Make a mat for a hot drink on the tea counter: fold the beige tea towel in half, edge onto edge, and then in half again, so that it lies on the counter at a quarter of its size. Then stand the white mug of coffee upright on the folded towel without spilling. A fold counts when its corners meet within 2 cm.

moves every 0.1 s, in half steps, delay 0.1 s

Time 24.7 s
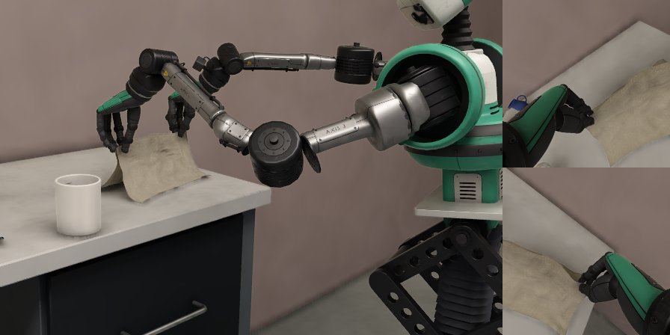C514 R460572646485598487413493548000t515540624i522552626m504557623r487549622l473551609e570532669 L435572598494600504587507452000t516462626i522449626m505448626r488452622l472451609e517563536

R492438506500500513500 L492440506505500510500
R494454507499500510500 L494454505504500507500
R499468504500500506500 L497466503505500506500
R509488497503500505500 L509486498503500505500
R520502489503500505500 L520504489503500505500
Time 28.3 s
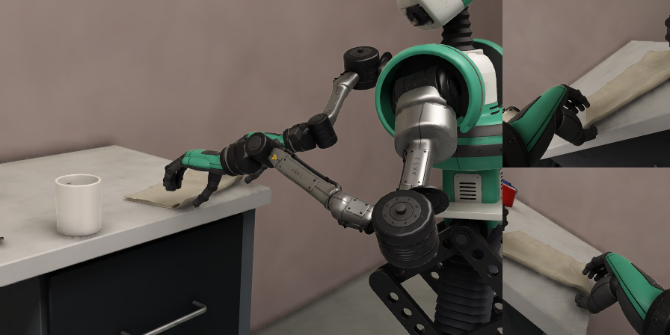C514 R500594625449586506424452543043t515518624i521575625m504575625r487576622l473578609e578537685 L474594577458588524577548458042t515482624i521424625m504425626r487424621l473423609e566581491

R518430543478508483500 L495430515487502480500
R521440548483504487500 L495442524485512479500
R521458550491500489500 L493462529485522481500
R521472548496496493500 L491476531486528483500e439424507
R521480548498496493500 L491484531488528486500e451474525
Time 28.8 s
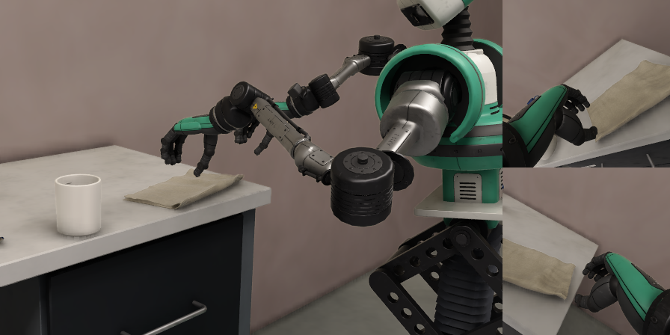C514 R505579636460591495421468552043t515518625i521575625m504575625r487576622l473578609e589529697 L473580581475596515579529447042t515482624i521424625m504425626r487424622l473422609e546562489

R521484550500496494500 L489490536488528484500e450518548
R521486554500496494500 L491494543488532484500e448536564
R523486557500496494500 L492496548488534486500
R523486557498496493500 L493500546489536488500
R524488553496498493500 L494502540492536493500
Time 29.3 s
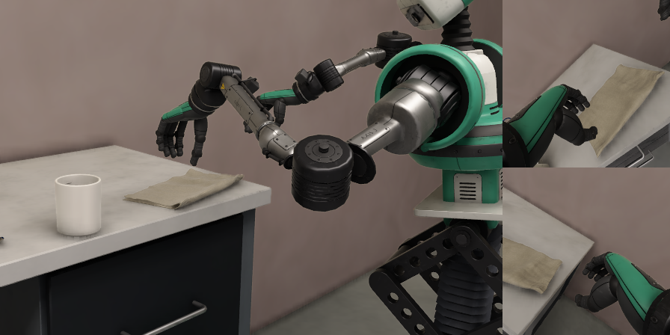C514 R511575650465593493417473550043t515518625i521575625m504575625r487576622l473578609e603526707 L471579590493599507564510424042t515482624i521424625m504425626r487424622l473422609e533564502

R524490551496500493500 L496506534495538496500
R523490549496500493500 L495508530498538499500
R521492548495500494500 L495510530498538499500
R521494550493500494500 L495514530498538499500
R522492551494500492500 L495516530498540499500
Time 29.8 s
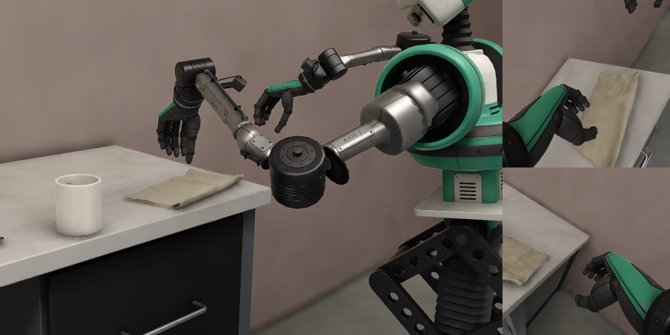C514 R517572663471595489416480550043t515518625i521575625m504575625r487576622l473578609e617526713 L470580600499600503534504406042t515482624i521424625m504425626r487424622l473422609e525567516

R522492551494500492500 L495516530498540501500
R523492549496500493500 L495514530498538501500
R520492546495500494500 L496514526498536499500
R517494541495500494500 L498512522498532499500
R514496531497500495500 L497510518500524500500
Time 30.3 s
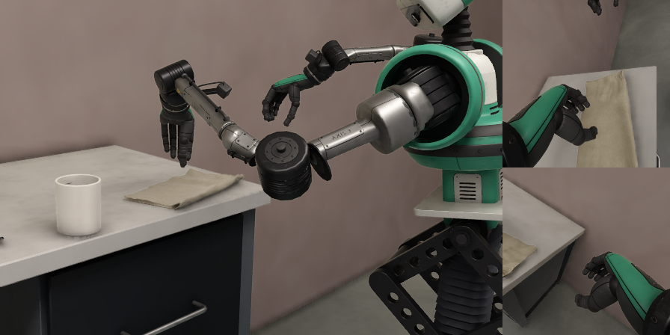C514 R523571676477596484414488550043t515518625i521575625m504575625r487576622l473578609e629527716 L469585607500600501499501400042t515482624i521424625m504425626r487424622l473422609e520567528

R512496522497500497500 L498506514500518500500
R507496512 L500504508500510500500
R503498505
hold
L500498500500500500500
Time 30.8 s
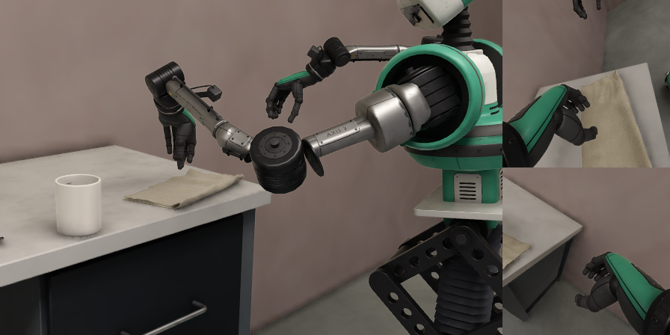C514 R525570682479596482414491550043t515518625i521575625m504575625r487576622l473578609e634528716 L468586611500600501485501401042t515482624i521424625m504425626r487424622l473422609e518567534

hold
hold
L501506498500504500500
L501514496500510500500
L503524497500516500500
L503528497499522502500
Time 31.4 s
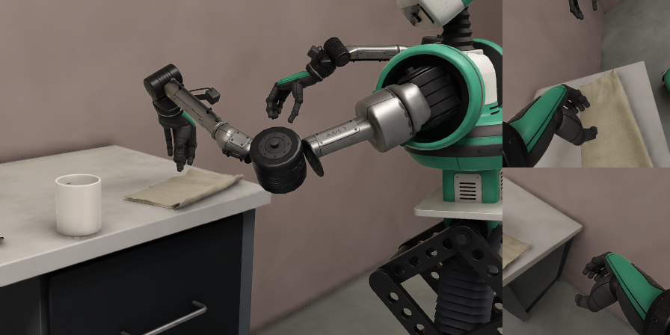C514 R525570681479596482414491551043t515518625i521575625m504575625r487576622l473578609e634528716 L468588610500600501480501402042t515482624i521424625m504425626r487424622l473422609e518567534

L503532497498526501500
L503534497498528499500
L505532497500526500500
L504530495500522500500
L503526497500514500500
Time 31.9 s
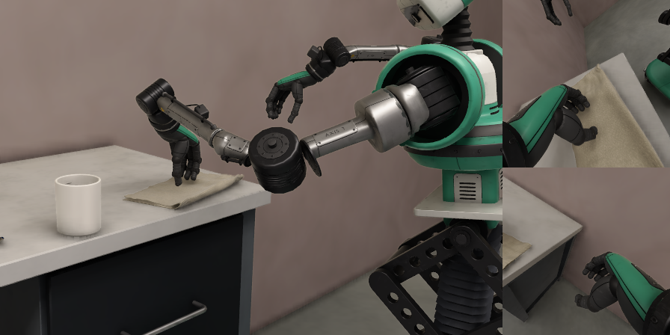C514 R525570682479596482414491551043t515518625i521575625m504575625r487576622l473578609e634528716 L469597610500600500458500409042t515482624i521424625m504425626r487424622l473422609e518568538

L502522499500508500500
L500518500
L501514498
hold
hold
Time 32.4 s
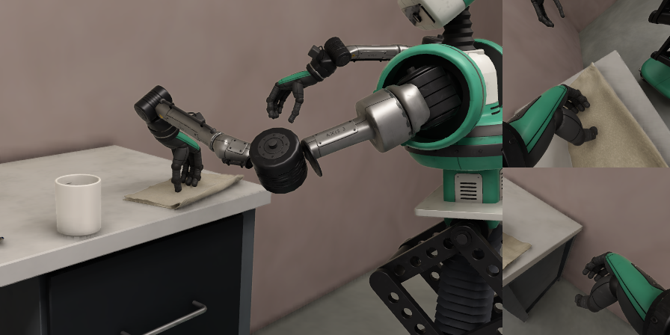C514 R526570681479596482414491550043t515518625i521575625m504575625r487576622l473578609e634528716 L469600609499600501453500412042t515482624i521425625m504426625r487424622l473422609e518568540

Lt500499500i501500500m500501500r500501500
Lt500495500i500504500m500505500r500505500l500504500
L499510498
Li500504500r500505500l500504500
L499508498t500496500i500504500m500505500r500505500l500504500
Lt500496500i500504500r500505500l500505500
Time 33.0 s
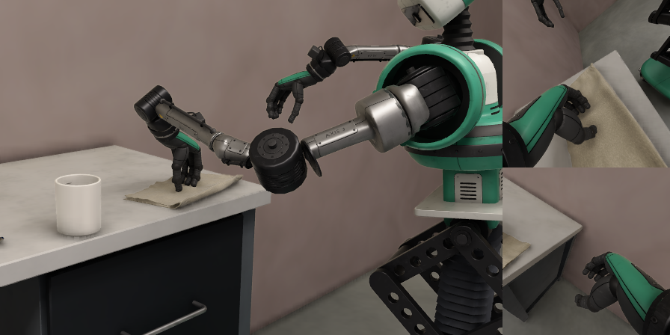C514 R526570682479596482414491551043t515518625i521575625m504575625r487576622l473578609e634528716 L469600609500600501453500412035t515479624i521429625m504430625r487429622l473427609e518568540

Lt500496500i500504500m500504500r500505500
Lt500495500i500504500m500504500r500505500l500505500
Li500504500m500504500r500505500l500505500
Lt500495500i500504500m500504500r500505500l500505500
Lt501495500i500504500m500504500r500505500l500506500
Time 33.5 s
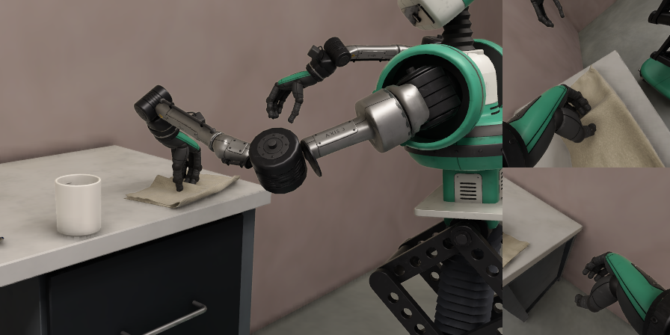C514 R526570681479596482414491550043t515518625i521575625m504575625r487576622l473578609e634528716 L469600609500600500453500412025t514475624i521434625m504436625r487437622l472434609e518568540

Lt501494500i500504500m500504500r500505500l500506500
Lt501494500i500504500m500505500r500506500l500506500
Lt500494500i500504500m500505500r500506500l500506500
Lt500494500i500504500m500505500r500506500l500506500
Lt500494500i500505500m500505500r500506500l500506500
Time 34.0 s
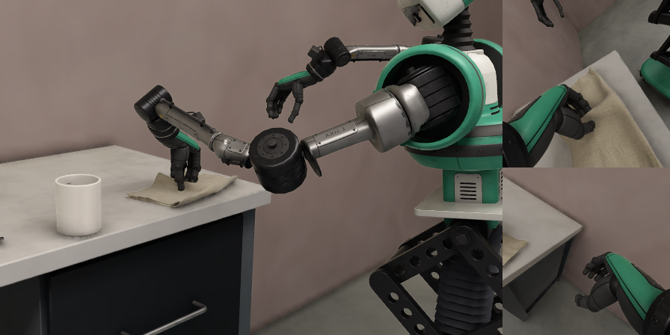C514 R526570681479596482414491550043t515518625i521575625m504575625r487576622l473578609e634528716 L469600609499600500453500412013t515469625i521439625m504442625r487446622l472443610e518568540

Lt500493499i500504500m500505500r500506500l500506500
L500508500t500492499i500505500m500505500l501505500
Lt501497499i501505500m500505500
L499508498i501505500m500506500
L499508498i500506500m500506500
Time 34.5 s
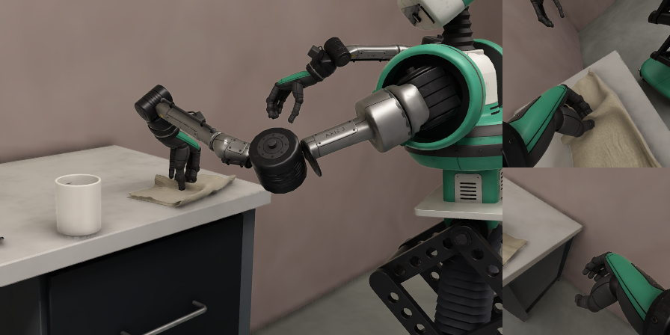C514 R526570681479596482414491550043t515518625i521575625m504575625r487576622l473578609e634528716 L470600610499600500453500412006t515467625i521445626m504448626r487452622l473451610e518568540

Li500507499m500501499
Li500507498
Lt501487497i499506498m500504498
Lt502476492i498510495m501508497
Lt504466486i498515493m501510496
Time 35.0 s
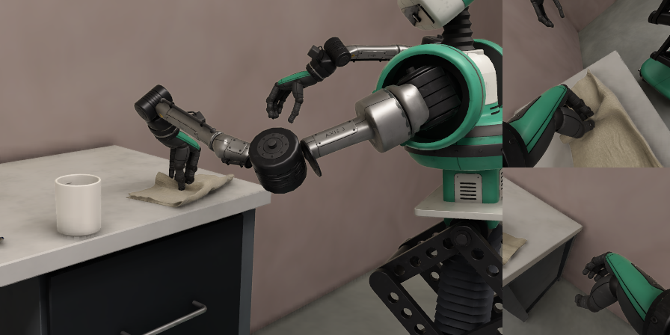C514 R526570682479596482414491551043t515518625i521575625m504575625r487576622l473578609e634528716 L470600610500600500453500412003t514468625i521450626m504450625r487452622l473451610e518568540

Lt505466485i499517492m501510495
hold
Lt505468486
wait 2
L501490502
L505468506
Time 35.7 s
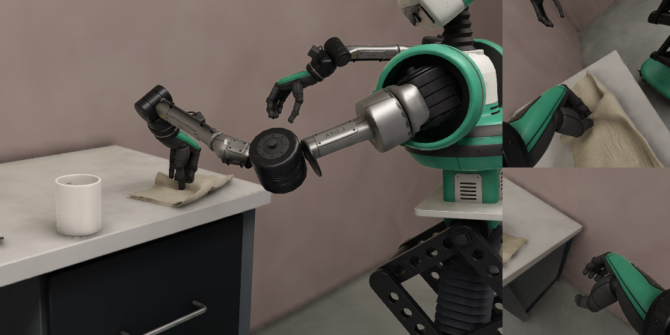C514 R526570681479596482414491550043t515518625i521575625m504575625r487576622l473578609e634528716 L470600609500600500453500412000t513465625i518449626m502451625r487452622l473451610e518568540

L507442511t506468486i502518492
L514424517
L525414528501502498500
L534412539501504498500
L542416548500506500500m503511495
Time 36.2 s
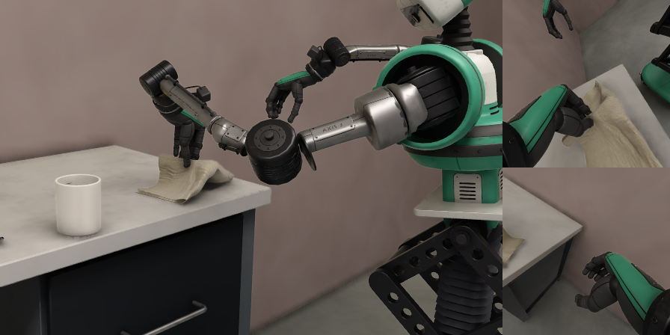C514 R525570681479596482414491551043t515518625i521575625m504575625r487576622l473578609e634528716 L473585613500600500452500412000t513464625i519448626m502451626r487452622l473451610e516564542

L547424554500506500500
L554440562501508498500
L560458570501510496500
L565478576503510497500
L569492577505510497500
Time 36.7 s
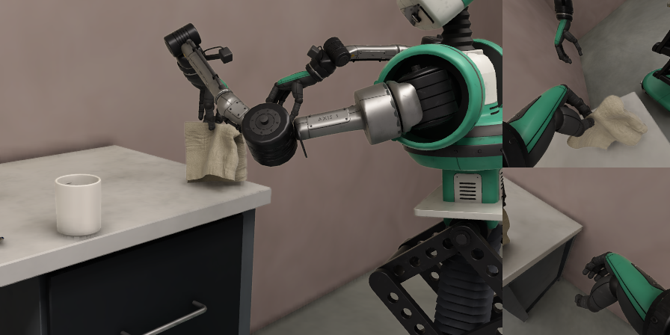C514 R525570681479596482414491550043t515518625i521575625m504575625r487576622l473578609e634528716 L486567629501600500447501416000t515464625i519449626m508450627r487452622l473451610e514558553

L571498577505510497500
L568500579505508497500e510502545
Re500494500 L568500579506508495500
L568504574506510495500
L558530565508508494500
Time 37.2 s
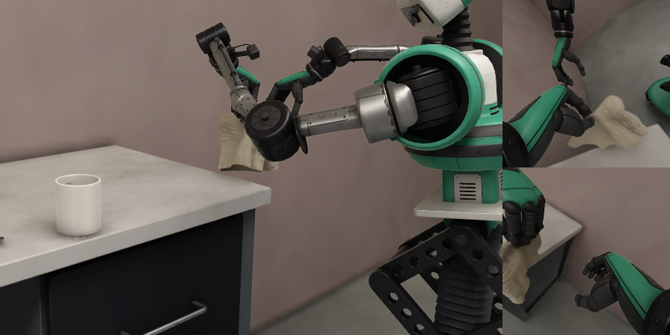C514 R525570682479596482414491551043t515518625i521575625m504575625r487576622l473578609e634528716 L504566650504600504439506421000t515464625i519449626m508450627r487452622l473451610e517559566

L543554551511506493500e520528510
L526578524511504491500e517540486
L509582505513500491500
L499574496511498493500
L495554494508500494500
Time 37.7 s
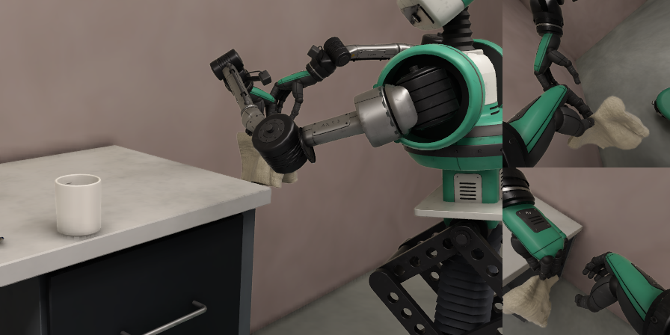C514 R525570682479596482414491551043t515518625i521575625m504575625r487576622l473578609e634527716 L515581661511599512436516425000t515464625i519449626m508450627r487452622l473451610e521568569

L486530483
L474514469
L460506453
L451510441
L446510436498500501500e486488456
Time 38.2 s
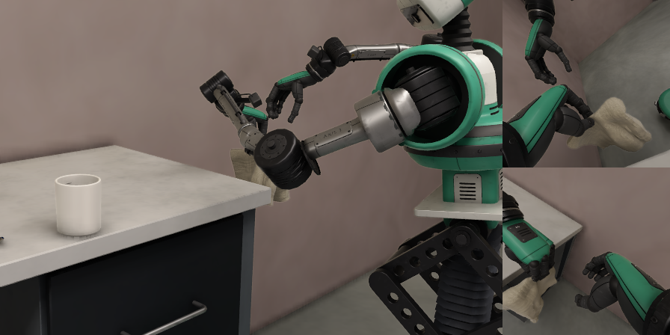C514 R525570682479596482414491551043t515518625i521575625m504575625r487576622l473578609e634527716 L509589655514598516437521425000t515464625i519449626m508450627r487452622l473451610e522573562

L446512436e486486456
L444512435
L446514436
L446512436501500498500
L446514436503500497500
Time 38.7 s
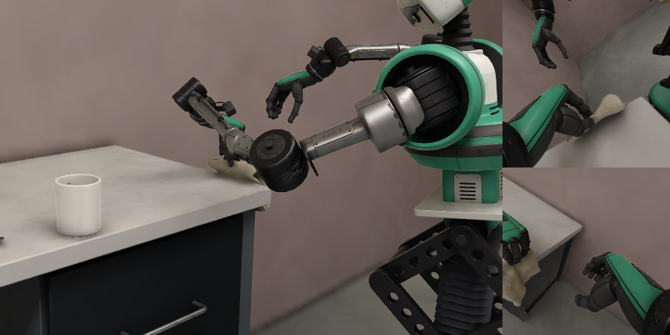C514 R525570682479596482414491551043t515518625i521575625m504575625r487576622l473578609e634527716 L495592638513598515437520425000t515464625i519449626m508450627r487452622l473451610e519571552

L447516434503500497500
L447516434503500497500
L446514436503500497500
L446510436
L447508438
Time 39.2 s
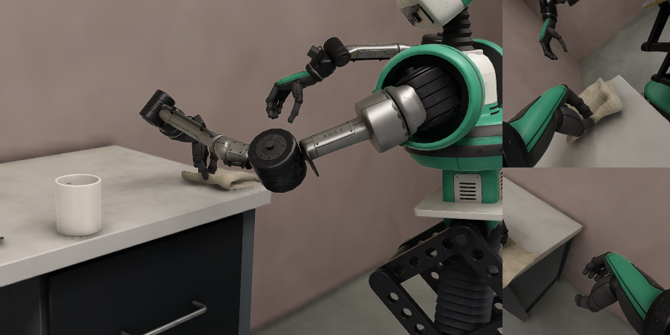C514 R525570681479596482414491551043t515518625i521575625m504575625r487576622l473578609e634527716 L480596621516597518438524426000t515464625i519449626m508450627r487452622l473451610e518569546

L450506443
L460506453
L473504465
L487502481
L495502494
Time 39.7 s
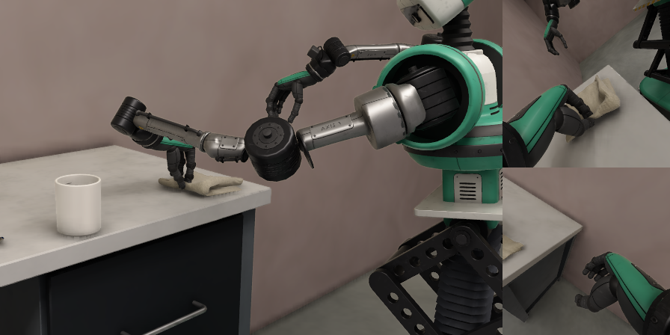C514 R525570682479596482414491551043t515518625i521575625m504575625r487576622l473578609e634527716 L469598607517597518438525426000t515464625i519449626m508450627r487452622l473451610e516564546

hold
hold
Rt500498500i500503500m500503500r500503500l500502500 L498502499m497511494l499499500
Rt500494500i500506500m500506500r500506500l500505500 Lt501485496i501501500m496498500r499489503l497491502
Rl500505500 L497500497t500520503i502469504m497475504r496460504l494466501
L495500494t500542500i502449499m499449500r497447500l498454496
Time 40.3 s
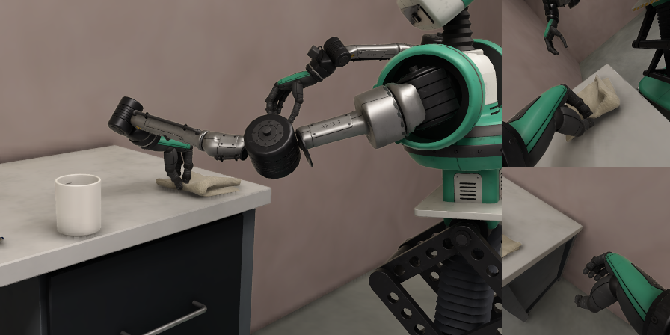C514 R525570681479596482414491551047t515516625i521578625m504578625r487579622l472580609e634527716 L468598606516597518438524426000t515464625i520448626m508449627r487451623l472449610e516563546

L495498494t500551497i501453497m498452498r500456497l502459492
L496498493t500539494i500474495r503477496l503479493
L494504492500500500500t500527493i500490497m498487497r504490497l503490495
L494498492t501516494l502495497
L495480494t500510496r501498499l501496498
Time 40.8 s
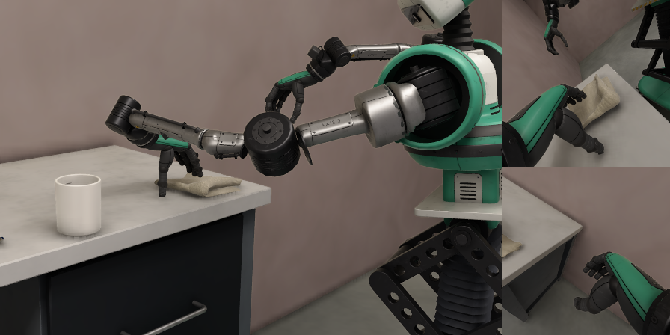C514 R526570682479596482414491551054t515512625i521581625m504581625r487582622l472583609e634527716 L467598604516597518437524426096t515513623i521396625m504396626r487395623l470400604e515562546

L493458494t500503499
L491438487500496500500t499493503
L488432478500490500500t500491504
L483444468497472497500t500492503e499488454
L478460460495456496500
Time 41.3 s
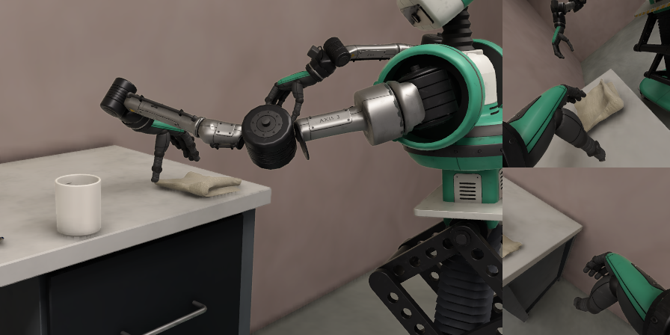C514 R525570682479596482414491551054t515512625i521581625m504581625r487582622l473583609e634527716 L464586601515597518440524424096t515517621i521394624m504394626r488393622l472396602e514558545

L476470453495446496500
L476474449495444496500
L474476448495444496500
R499500498 L474476448495444496500
R491502483502496499500 L474474448493444496500
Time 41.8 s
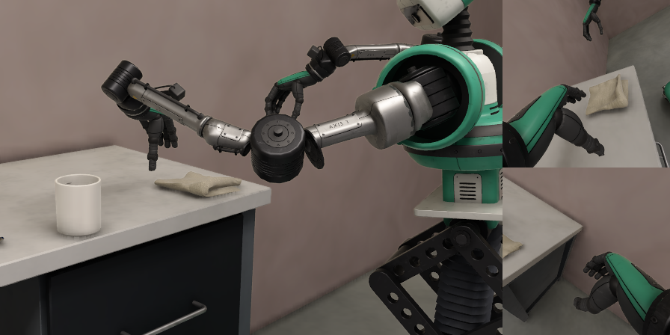C514 R525570681479596482414491550054t515512625i521581625m504581625r487582622l473583609e634527716 L458578589510598519482521404096t515513623i521394624m504394626r488393622l471396602e518560526

R482504463504490499500 L474474448493444496500
R473506444507484498500 L473476450495444496500
R466506431507480498500 L473476450495444496500
R460506423506478500500 L474476448493446496500
R458508418508478500500 L474476448492444498500
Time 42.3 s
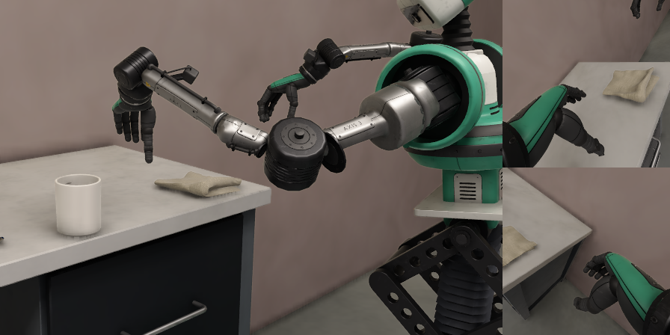C514 R520571671483597484409491541054t515512625i521581625m504581625r487582622l473583609e624525714 L451571575504598517533515407096t515513623i521394624m504394626r488393622l471396602e524558511

R456510416509476498500 L473480450494444498500e521474458
R459508415509476498500 L473484450495444496500
R458508417508476500500 L474488448493444496500
R458508417506476500500 L474492448493444496500
R458508417506476500500e432492455 L473498450495446496500
